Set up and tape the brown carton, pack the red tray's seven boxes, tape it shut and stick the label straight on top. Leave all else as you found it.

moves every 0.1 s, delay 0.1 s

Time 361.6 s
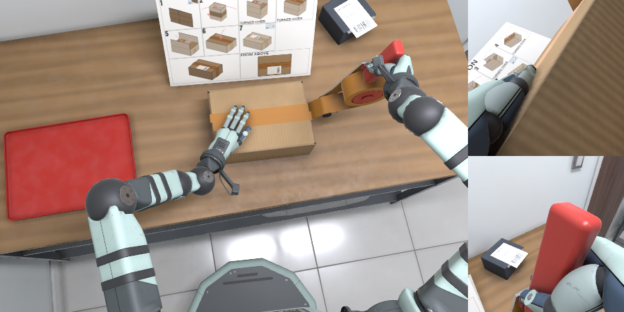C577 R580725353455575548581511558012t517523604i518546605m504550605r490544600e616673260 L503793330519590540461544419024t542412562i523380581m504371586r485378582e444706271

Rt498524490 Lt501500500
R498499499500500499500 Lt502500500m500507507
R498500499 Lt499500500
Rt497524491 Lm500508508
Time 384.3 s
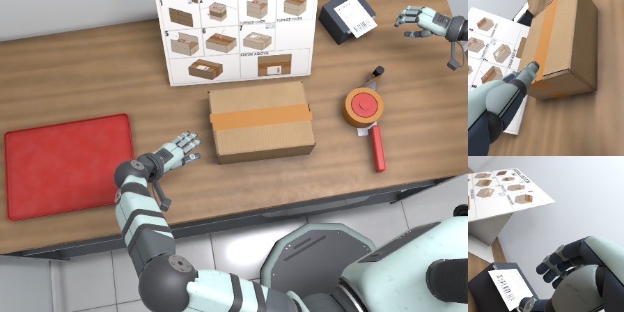C577 R616770401449581527428442539030t513518604i517561605m504561605r490561602e677706328 L467768305500600499438499422025t547413562i522380581m504371586r486381585e476679235

R493516504507499513500
R492515503507500513500
R493512502506500511500
R496510500504500508500
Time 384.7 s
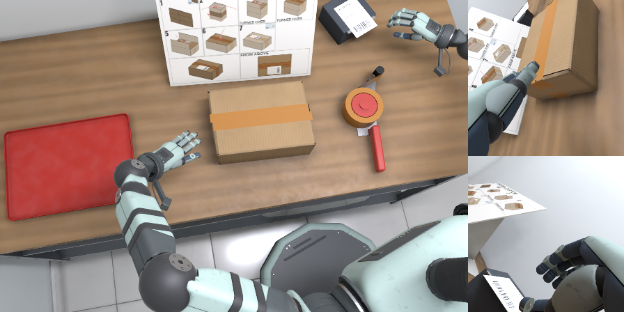C577 R613776404435568533439427531030t513518604i517561605m504561605r490561602e668726331 L467768305500600499438499422025t547413562i522380581m504371586r486381585e476679235

R492505501504498506500e476541493
R493504501504499506500e472543490
R500510501503502505500
R502512501502502505500
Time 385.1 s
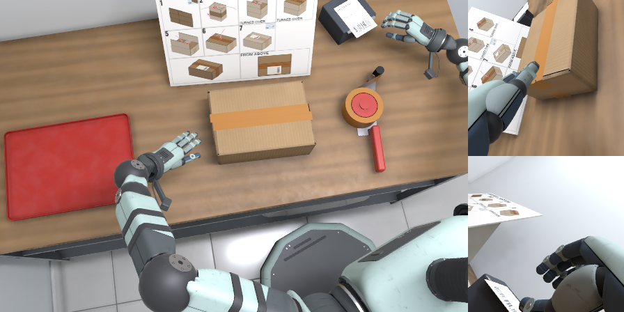C577 R609779405427558536448418525030t513518604i517561605m504561605r490561602e658744328 L467768305500600499438499422025t547413562i522380581m504371586r486381585e476679235

R498507501503500506500
R492506503
R487507505
R485509507
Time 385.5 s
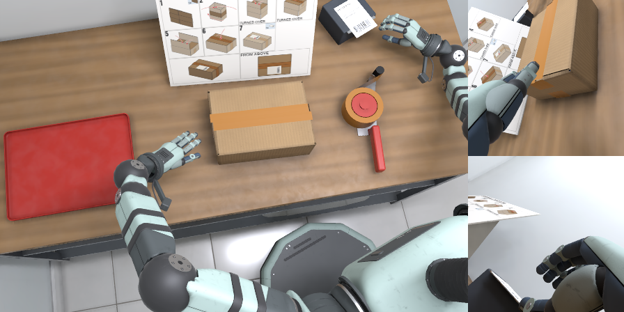C577 R609784406423551539455414523030t513518604i517561605m504561605r490561602e651753325 L467768305500600499438499422025t547413562i522380581m504371586r486381585e476679235

R486508507
R487505505
R489502505
R489501505
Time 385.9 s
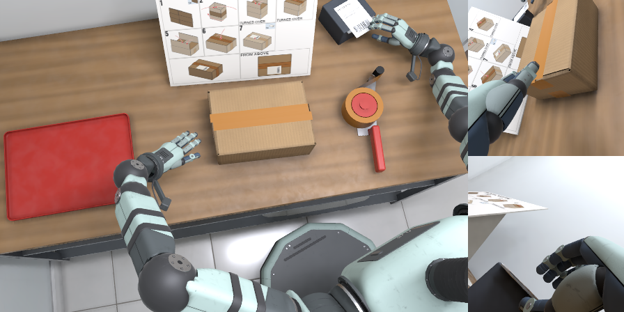C577 R602788409423550539455414522030t513518604i517561605m504561605r490561602e644753326 L467768305500600499438499422025t547413562i522380581m504371586r486381585e476679235

R491500503500500501500t500502500i500498500m500498500r500497500
R494499500t500505500i500496500m500495500r500495500
Rr500495500
Rt500504500i500496500m500495500r500494500
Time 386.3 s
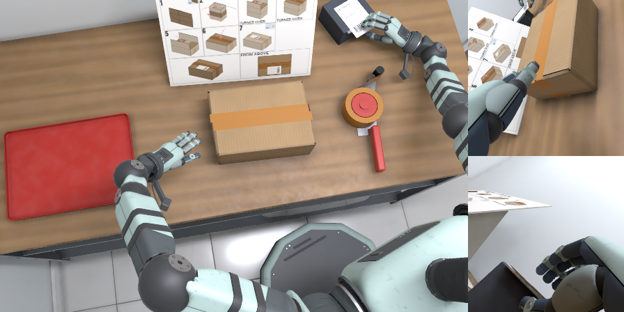C577 R598789411423550539456413523026t513520604i517559605m504559605r490559602e640752328 L467768305500600499438499422025t547413562i522380581m504371586r486381585e477679235

R501498498t500504500i500496500m500495500r500494500
Ri500496500m500495500r500494500
Rt500503500i500496500m500495500r500494500
Rt500504500i500496500m500495500r500494500
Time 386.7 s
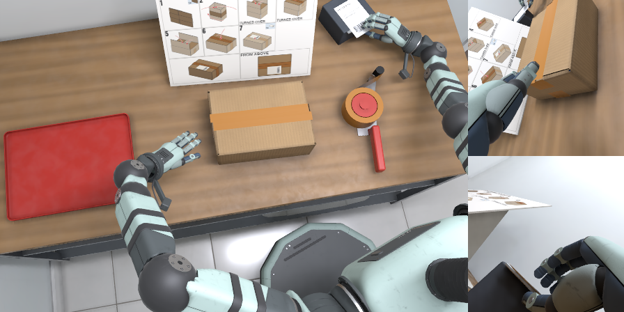C577 R598789411423550539456413523016t513525604i517554605m504553605r490552602e640752328 L467768305500600499438499422025t547413562i522380581m504371586r486381585e477679235

Rt500504500i500496500m500495500r500494500
Rt500504500i500496500m500495500r500494500
Rt500504500i500496500m500495500
Rt500504500i500495500m500495500
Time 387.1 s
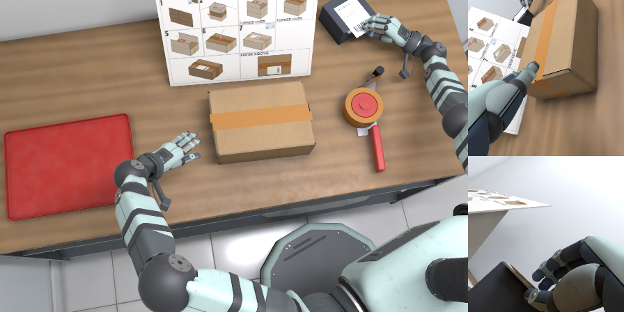C577 R598789411423550539456413523006t513529604i517549605m504547605r490545603e640752328 L467768305500600499438499422025t547413562i522380581m504371586r486381585e476679235

Rt500504500i500495500
Rt499500500i500495500m500500499
R500499498t500504499i500499499m500498499r500497499
Rt501508497i500498498m500497498
